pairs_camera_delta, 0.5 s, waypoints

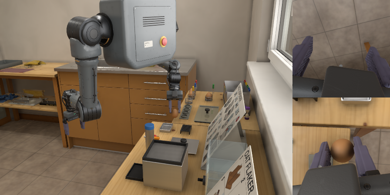R 172 82 1507, -1 97 -23, -100 1 9, 42. L -418 189 1476, 4 95 31, 68 -26 69, 94. Base. Camera 613, -4 -95 -31

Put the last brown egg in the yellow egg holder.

R: position x=+52 y=-65 z=+106 rotation rx=-1.3 ry=-29.9 rz=-9.6 grip=-4 | L: position x=+0 y=+0 z=+1 | base forward=+0 left=+0 turn_left=+0.0
